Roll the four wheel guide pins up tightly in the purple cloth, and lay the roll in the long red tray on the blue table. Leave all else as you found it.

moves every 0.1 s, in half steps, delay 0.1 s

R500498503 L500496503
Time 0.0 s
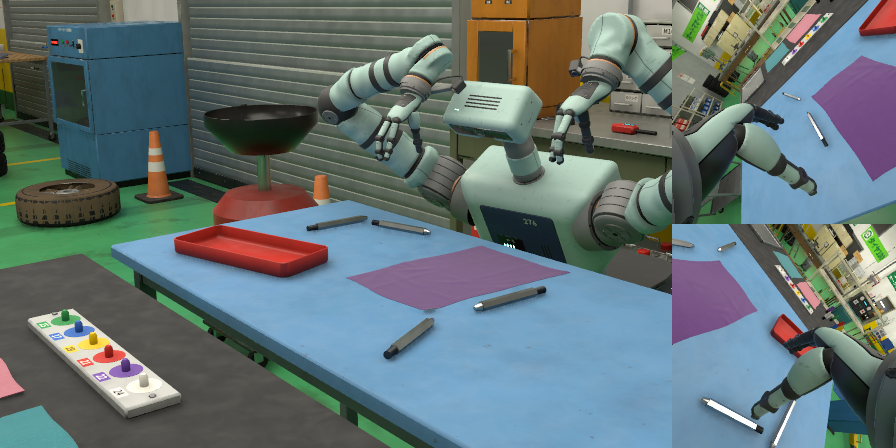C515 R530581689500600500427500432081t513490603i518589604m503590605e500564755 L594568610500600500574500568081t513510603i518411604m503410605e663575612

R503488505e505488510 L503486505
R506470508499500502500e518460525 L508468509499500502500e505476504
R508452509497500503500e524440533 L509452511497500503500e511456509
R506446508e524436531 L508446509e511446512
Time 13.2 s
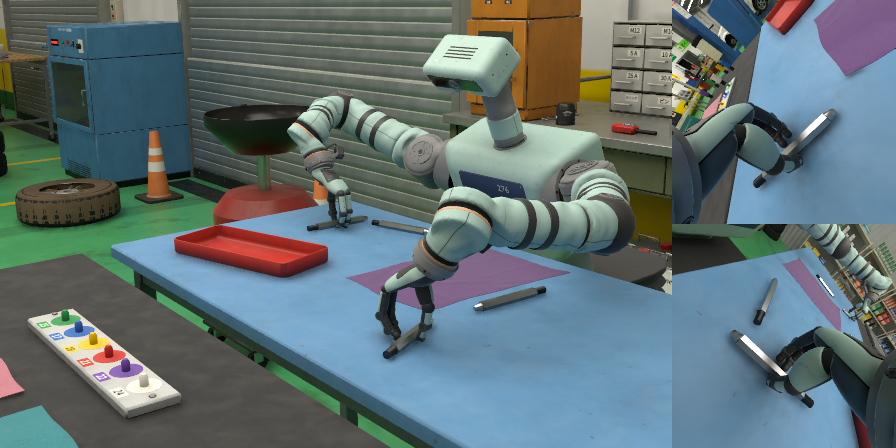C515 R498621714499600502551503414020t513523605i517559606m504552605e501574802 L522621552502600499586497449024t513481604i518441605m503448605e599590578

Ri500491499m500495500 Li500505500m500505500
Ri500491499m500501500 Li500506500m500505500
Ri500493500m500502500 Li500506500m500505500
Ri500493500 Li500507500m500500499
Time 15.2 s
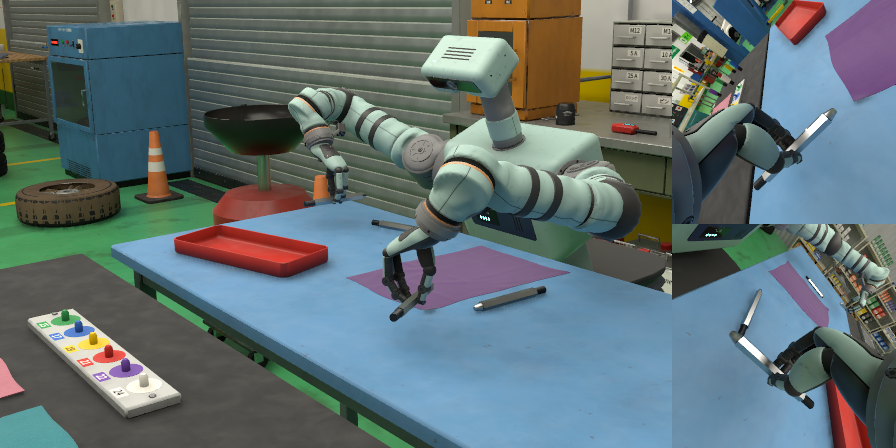C515 R497607713498600503545504411008t513525604i518545605m503547604e502571802 L524607556503600498590496456008t513478604i517457605m505456605e601584578

R491486492498534499500 L528480563502464501500
R491488492499536502500 L530484564502466501500
R492488494499536502500 L528484566502466501500
R492486494497534500500 L528482566503464503500
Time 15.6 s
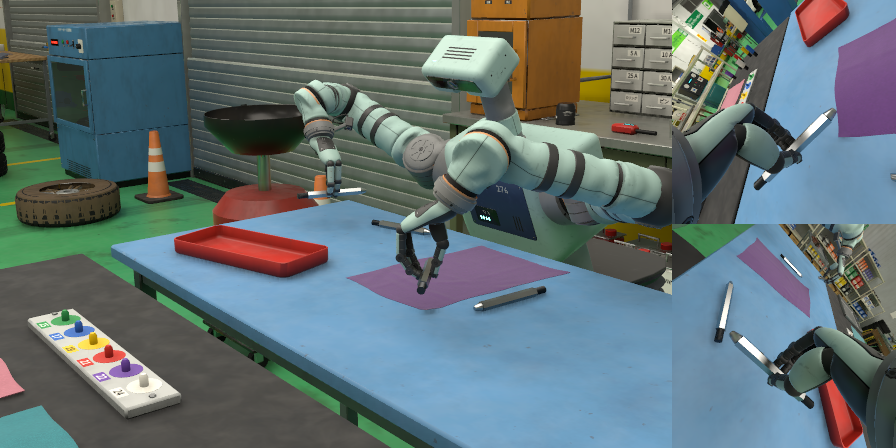C515 R495604711499600503520503402008t513525604i518545605m503547604e504569803 L530603570503600498598497481008t513478604i517457605m505456605e618580578

R491486492497534500500 L528480566502464501500
R491486492499536502500 L528480566502466501500
R491488492500536500500 L527482564502466501500
R492488494500534500500 L528482563502466501500
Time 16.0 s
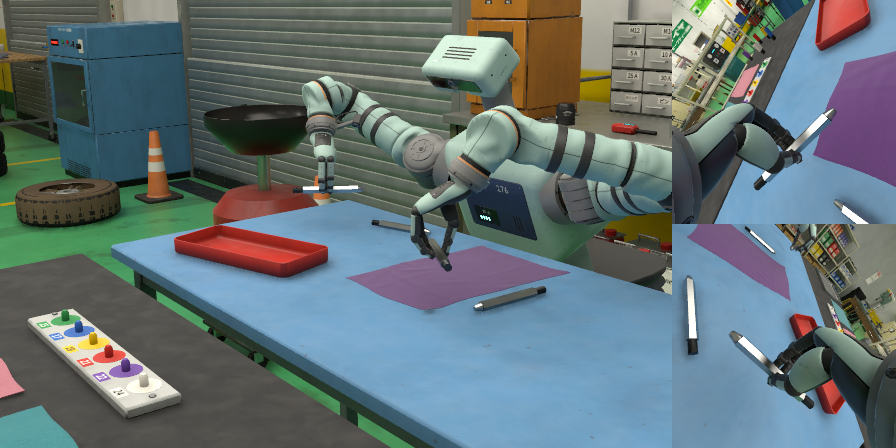C515 R492602709500600502493502400008t512525604i518545605m503547604e504569803 L536600584502600499600499509008t513478604i517457605m505456605e628575580

R492488494499534502500 L530482564502464501500
R492486494499536502500 L528482566502464501500
R492486494498536499500 L528482566502466501500t504466484m499511493
R492488491500534500500 L528482563500466500500
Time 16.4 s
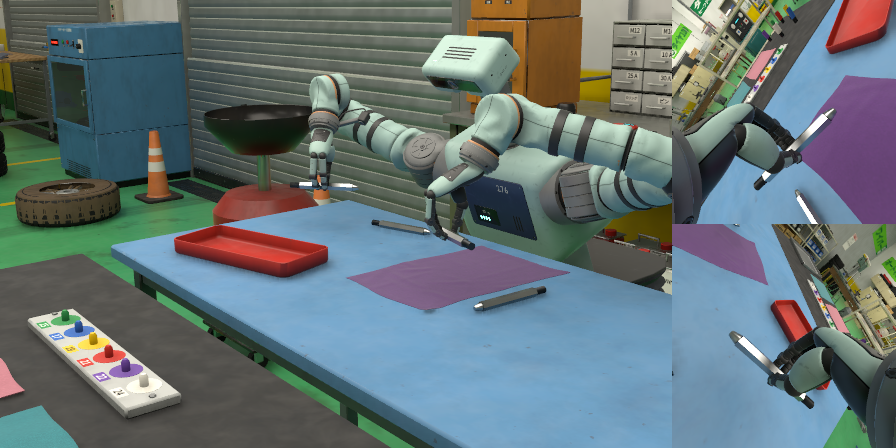C515 R490599707501600502463502407008t512525604i518545605m503547604e497575799 L542596601500600500592500539008t513478604i517457605m505457605e631571582

R492486491499534502500 L525482558501468498500
R492486491499536502500 L520484548503474500500
R492486491499536502500 L512490529500486500500
R492484491499534502500 L505494510500496500500
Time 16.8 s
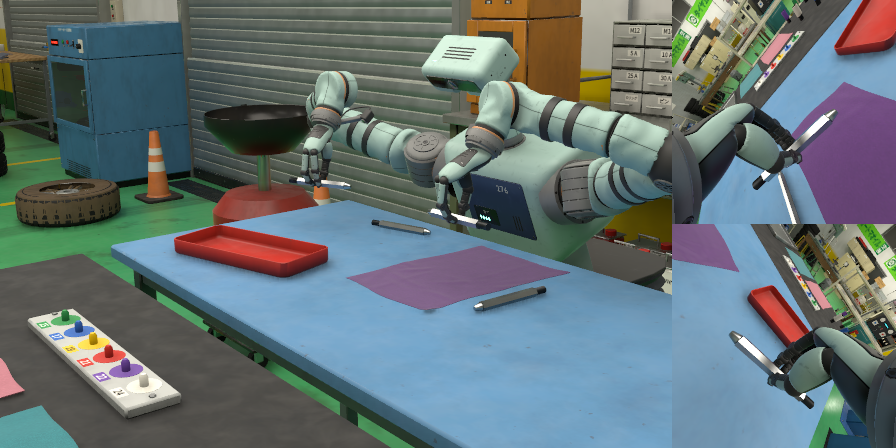C515 R488597705500600501442501419008t512525604i518545605m503547604e492577794 L546594610500600500584501555008t513478604i517457605m506457604e627568582

R492486491499534502500
R493486489497534500500 L503498500501500498500i498520489m498512494
R494486492498532499500
R495488496500526500500
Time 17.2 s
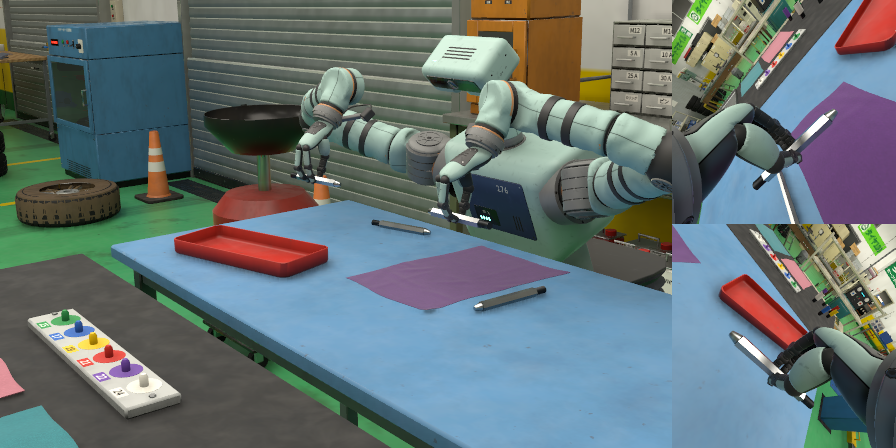C515 R485595702500600500423500436008t512525604i518545605m503547604e488576787 L546594610500600500583500556008t513478604i518457605m505457605e626567582

R500492497499514502500
hold
hold
R502496501502500501500
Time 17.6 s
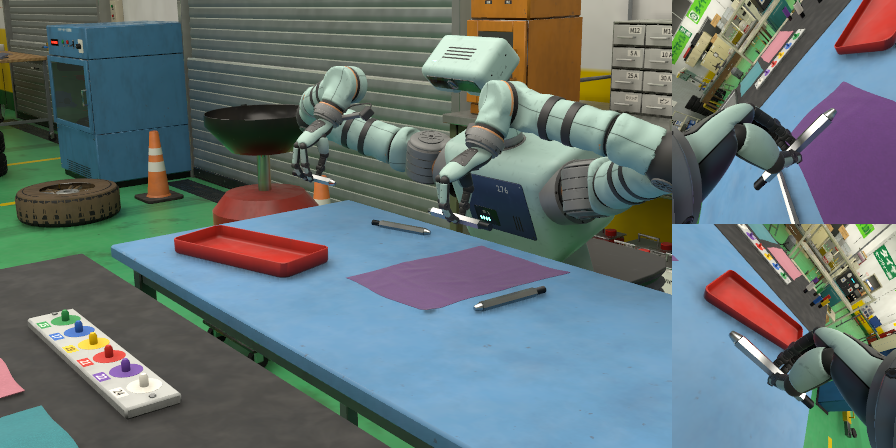C515 R485594701500600499417500444008t512525604i518545605m503547604e486574784 L546594610500600500583500556008t513478604i518457605m504457605e626567582

R502496501
hold
hold
hold
B498502500
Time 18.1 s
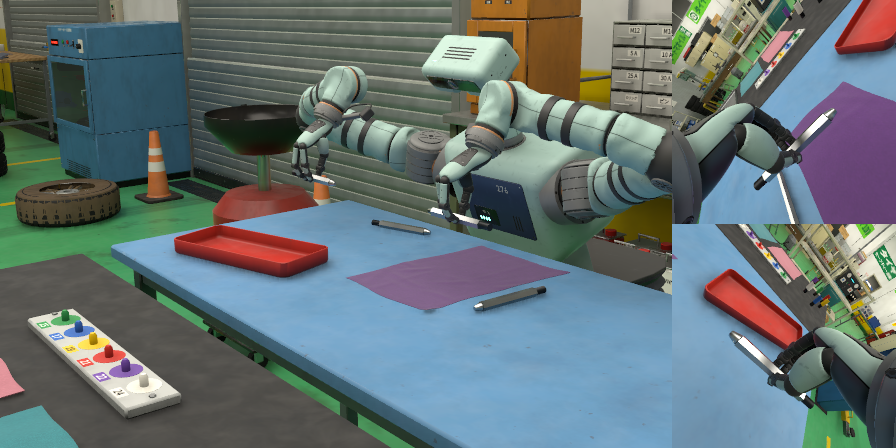C515 R485594701500600500417500444008t512525604i518545605m503547604e486574783 L546594610500600500583500556008t513478604i518457605m504457605e626567582

B492508500
B483515500
B473523500
L513492500 B466530500
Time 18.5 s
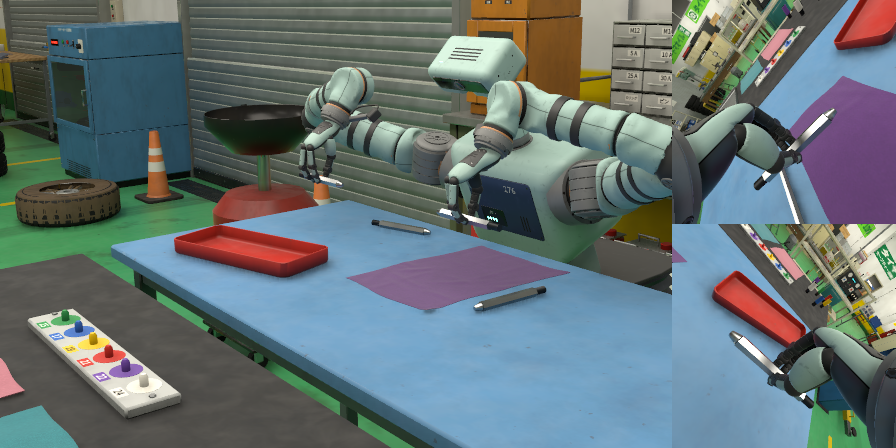C515 R493595700500600500417500444008t512525604i518545605m503547604e496574782 L555594609501600500583499556008t513478604i518457605m504457605e636567581

B461535500
Li497519490m500511493 B456539500
Rt506534483m501490495 B453541499
B453541499
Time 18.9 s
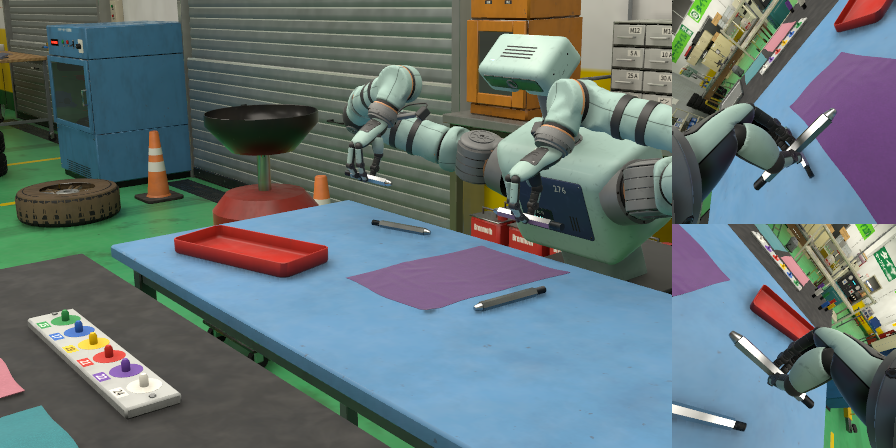C515 R516594697500600500417500444008t512525604i518545605m503547604e514574780 L577594606500600500583500556008t513478604i518457605m504457605e654567579

B455540500
B459537500
B463533500
B469526500
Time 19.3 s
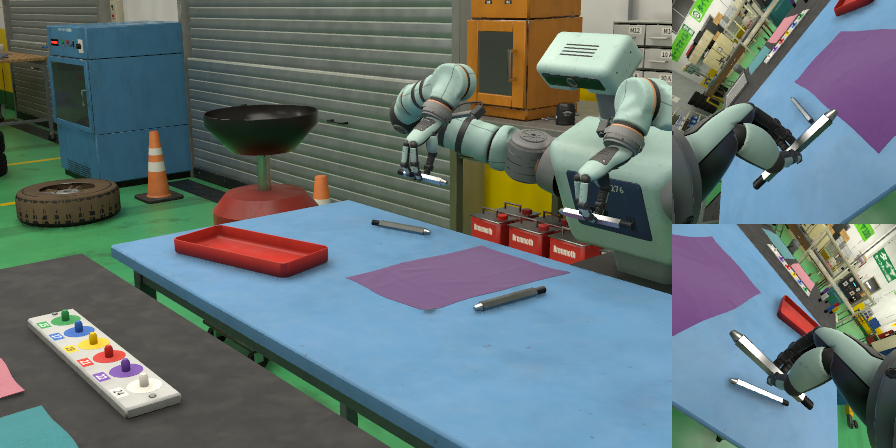C515 R542594694499600500417500444008t513525604i518545605m504546604e540574776 L603594603500600500583500555008t513478604i519457605m504456605e680567575

B478519500
R496498507498500499500 B487512500
hold
hold
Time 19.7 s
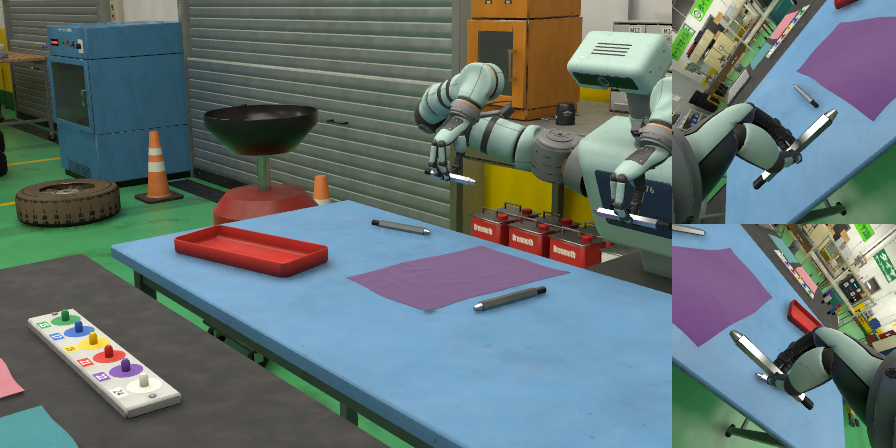C515 R554594692500600500417500444008t513525604i518545605m504546604e554574774 L615594601500600500583500555008t513478604i519457605m504456605e693567573

R497498503
hold
hold
hold
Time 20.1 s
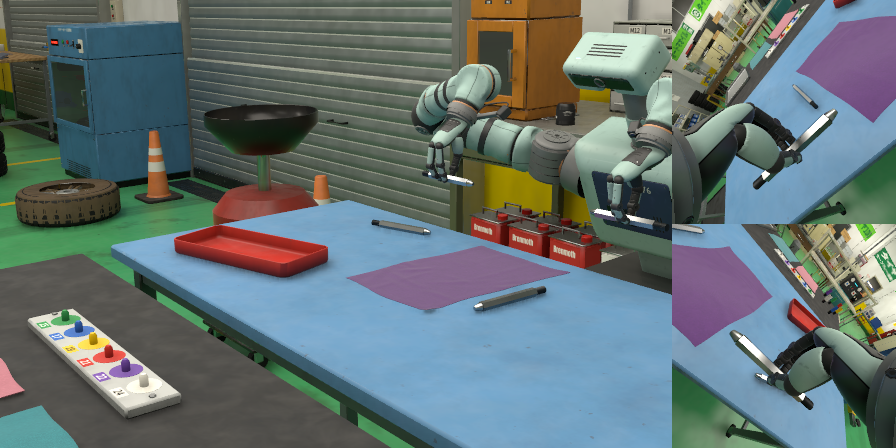C515 R552594692500600500417500444008t513525604i518545605m504546604e554574774 L614594601500600500583500555008t513478604i519457605m504456605e694567573

hold
hold
R482504490 L474502512
R463510476 L448508521
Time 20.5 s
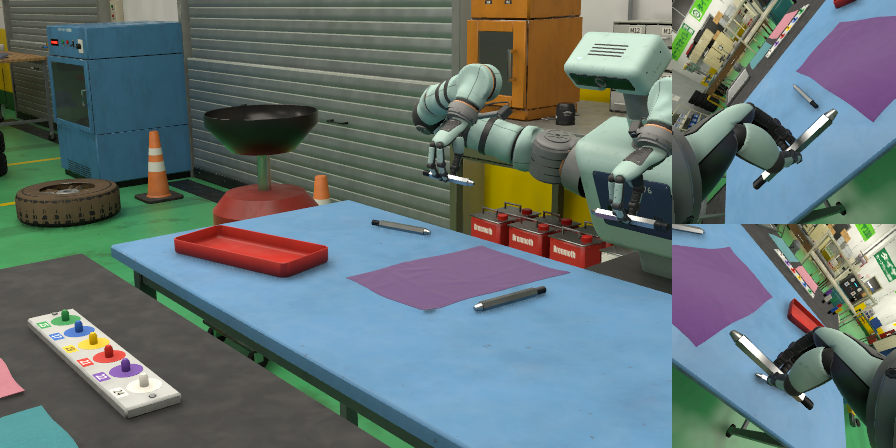C515 R552594692500600500417500444008t513525604i518545605m504546604e554574775 L613594601500600500583500556008t513478604i519457605m504456605e694567573

R443518465 L426514529
R433522459 L416518534
R432522456 L414518537
R434522457499502502500 L412516539
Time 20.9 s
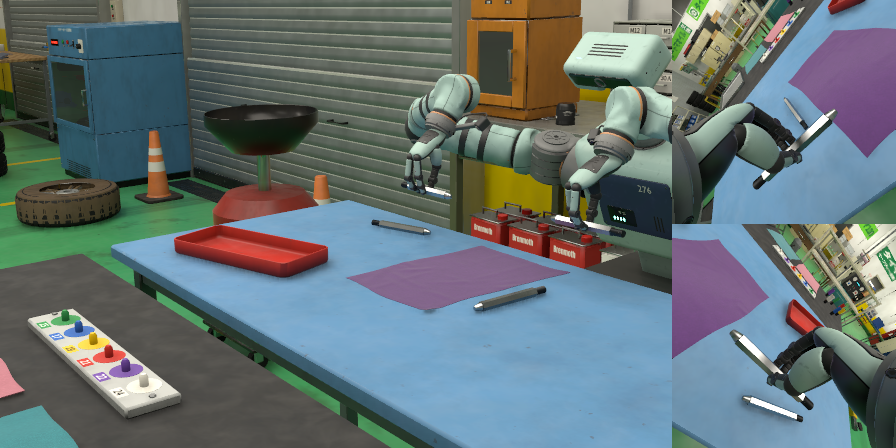C515 R539599683501600500417501444008t513525604i518545605m504546604e550580768 L596598608501600500583499555008t513478604i519457605m504456605e674567573

R434522457 L414516537t505465484m500512493
R434520457 L412518536
R443518462e485540453 L411518537
R456514471 L411518537
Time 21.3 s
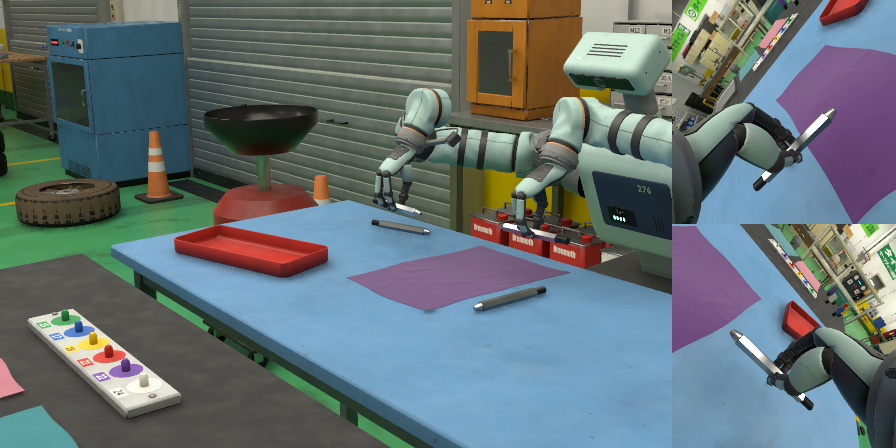C515 R524605674501600500417501445008t513525604i518545605m504546604e545587758 L576603615502600500583499556008t514477604i519457605m504457605e653569578

R476506485 L412518536
L416518534
L427514530
L442510525
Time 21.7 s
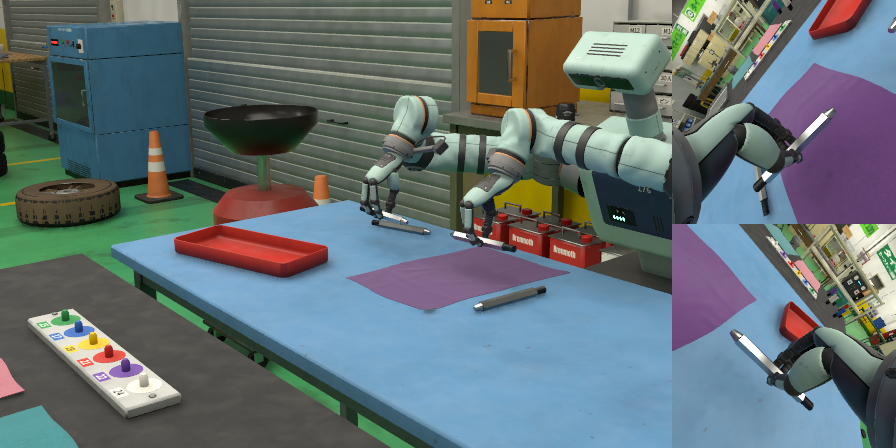C515 R519607671500600500417500445008t514525604i518545605m504546604e544591753 L554608623502600500583499556008t514477604i519456605m503457605e632574590

L467504514
hold
hold
hold
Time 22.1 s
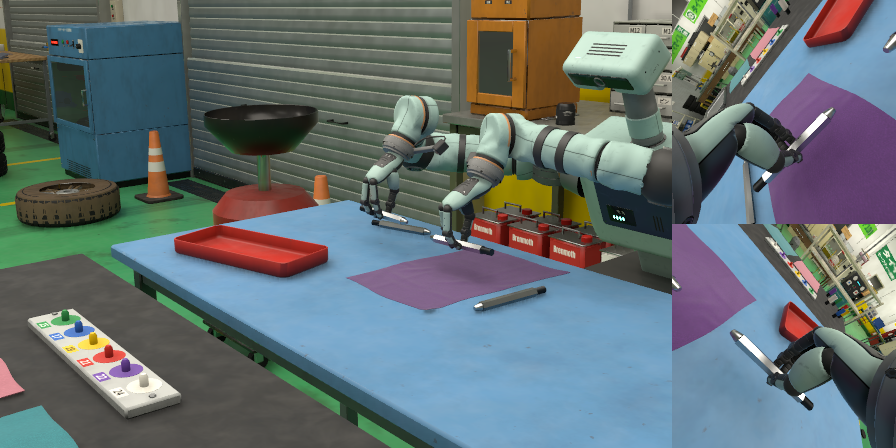C515 R519607671500600500417500445008t514525604i518545605m504546604e544591753 L549609625501600500583500555008t514477604i519456605m503457605e629576593

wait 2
L504496498
R504494498 L505494497
hold
Lt503466483i497519490m501511493
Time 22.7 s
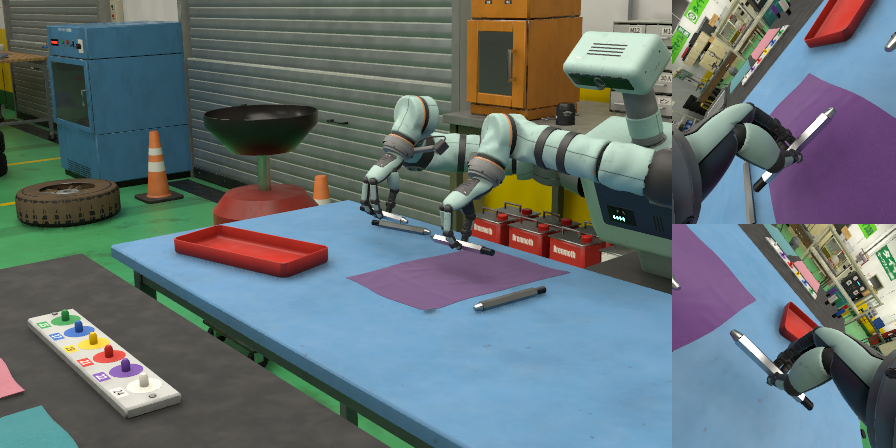C515 R519607671500600500417500445008t514525604i518545605m504546604e544591753 L549609625500600500583500555008t514477604i519456605m503457605e629576593

L503496500
hold
L504498501504502495500
L507500504509502489500
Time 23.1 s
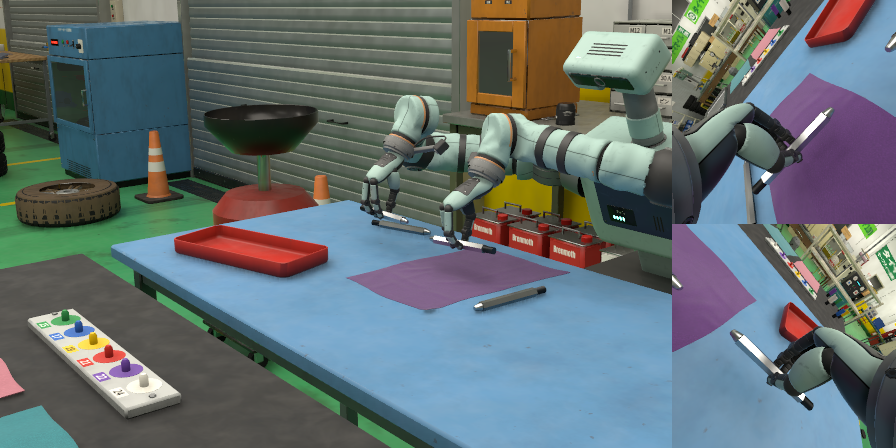C515 R519607671500600500417500445008t514525604i518545605m504546604e544591753 L549609625500600500583500555008t514477604i518456605m502457604e629576593

L512504505513502482500
Rt504534482i498479488 L513506506517504477500
L514508509519504474500
L514508509518504473500
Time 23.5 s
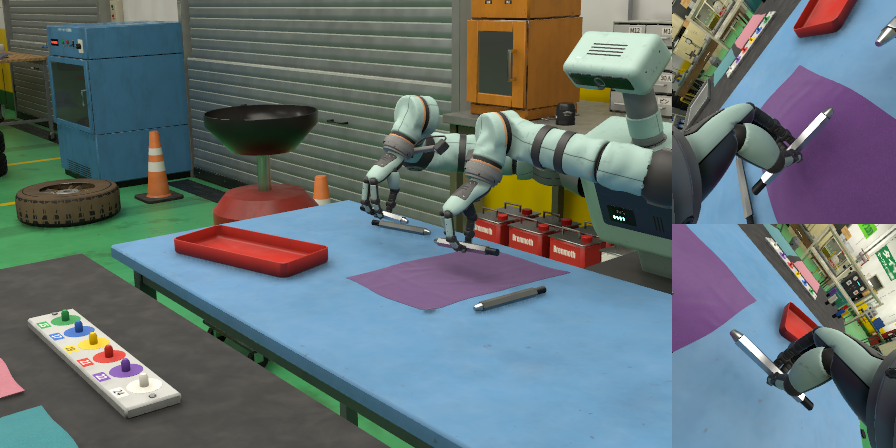C515 R519607671500600500417500445008t513525604i518545605m504546604e544591753 L551611626513599509583484553008t514477604i518456605m502457604e628576594

L515508507516504474500
L513508506518504476500
L512512508514502480500t502466484i498520489m502510494
L512518505509502486500
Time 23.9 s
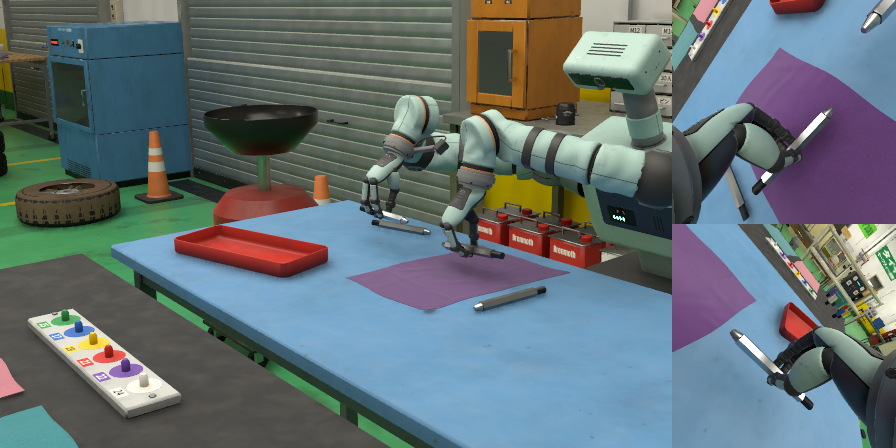C515 R519607671500600500417500445008t513525604i518546605m504546604e544591753 L554614628533592522579460546008t514477604i518456605m502457604e625577597

L510522503505502494500
L507524504
L506518502t500481494i499511495m502505497
L504506501500500500500t501500500i500501500m500501500
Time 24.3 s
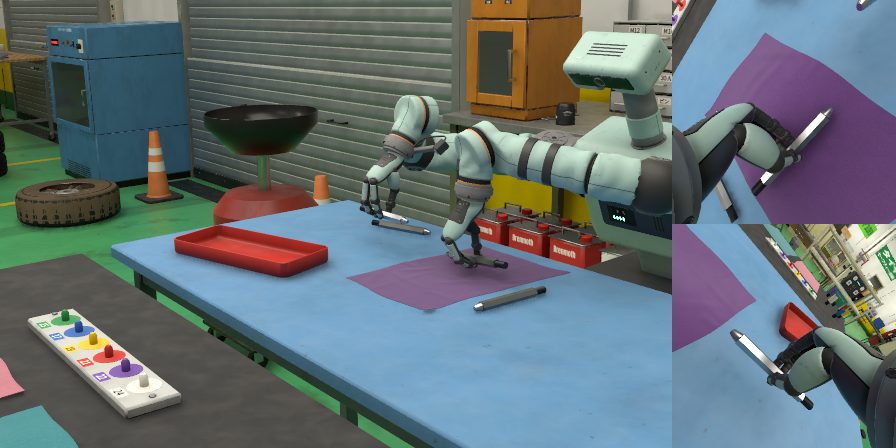C515 R519607671500600500417500445008t513525604i518546605m504546604e544591753 L556619629539588526577453543008t514477604i517456605m501457604e625580596

L501496498t500501500i500499500m500499500
Lt500501500i500499500m499499500
Lt500501499i500498499m500498499
Lt500503500i500495500m499495500
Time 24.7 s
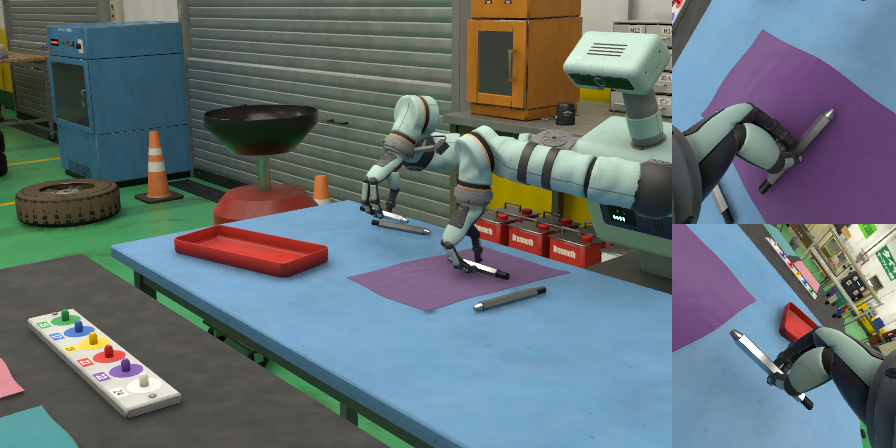C515 R519607671500600500417500445008t513525604i518546605m504546604e544591753 L556620629539588526577453543011t514479604i517454606m501456604e624581596

Lt499504500i500489500m500489501
Lt499501500m500490501
Lt499498500m502493501
Li501495501m502495501
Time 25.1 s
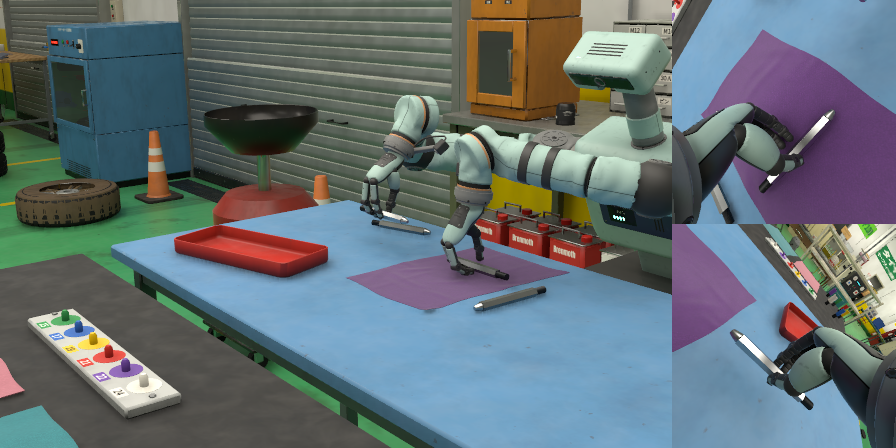C515 R519607671500600500417500445008t513525604i518546605m504546604e544591753 L556620629539588526577453543022t513482604i517447605m501448604e624581596

Li501494501m503495501
Lm502495501
Li500494500m502495501
Li500494500m501495501
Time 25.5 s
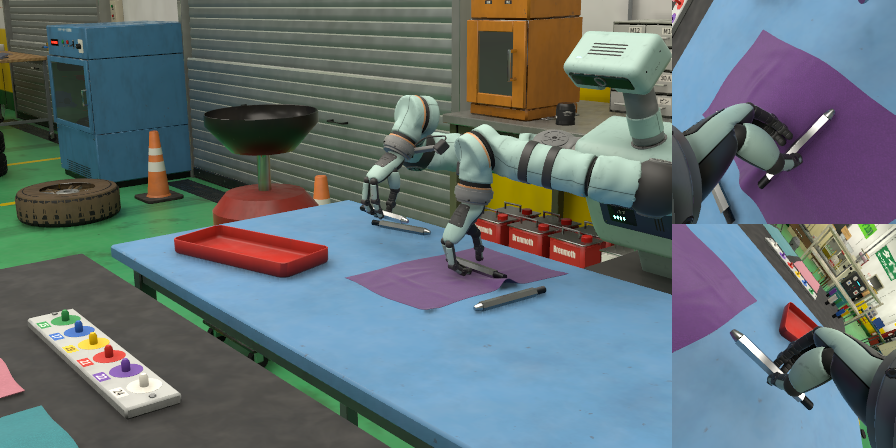C515 R519607671500600500417500445008t513525604i518546605m504546604e544591753 L556620629539588526577453543022t513479604i518445605m504444605e624581596

hold
Li500495501m500495501
hold
Lm500495502
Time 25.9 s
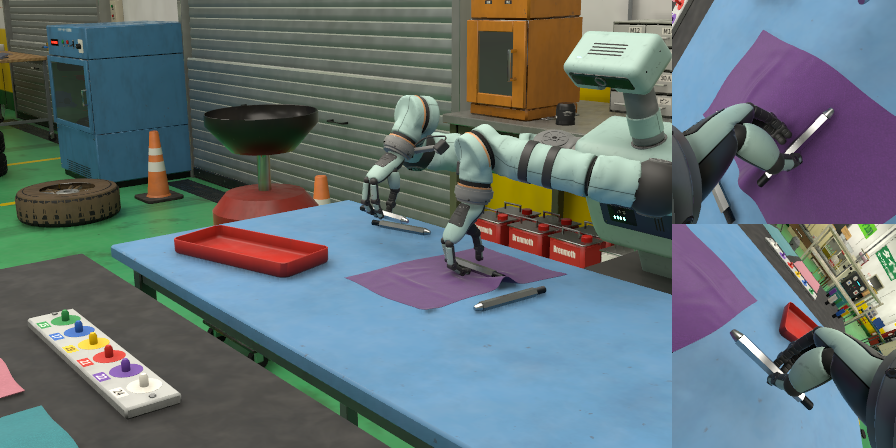C515 R519607671500600500417500445008t513525604i518546605m504546604e544591753 L556620629539588526577453543024t513479604i518443605m504443604e624581596

L504484498m499495502
L503456497t500502501i500493502m499494502
L502440494502506501500t500503500i500497500m499498500
L506442487500516506500i500501500m500501499
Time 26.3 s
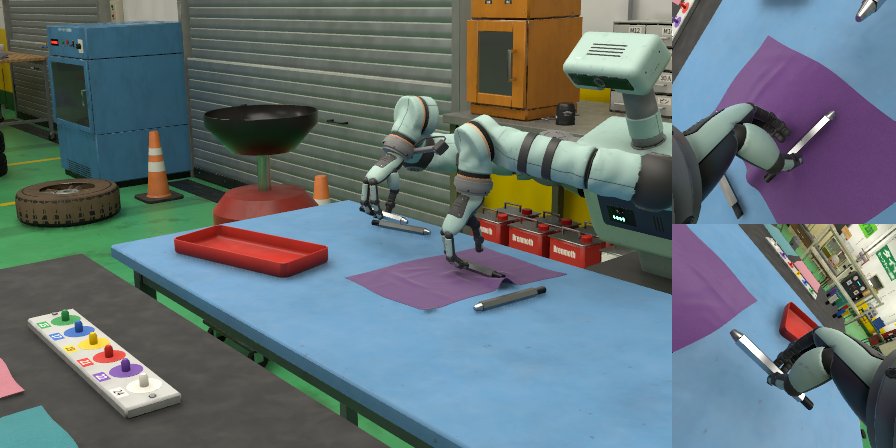C515 R519607671500600500417500445008t513525604i518546605m504546604e544591753 L556612629539588525578453542031t513481605i518437606m503437606e625576597

L508458478501524508500
L509480471501530511500e510524479
R504496498 L509494468502532513500
L507496467504532511500
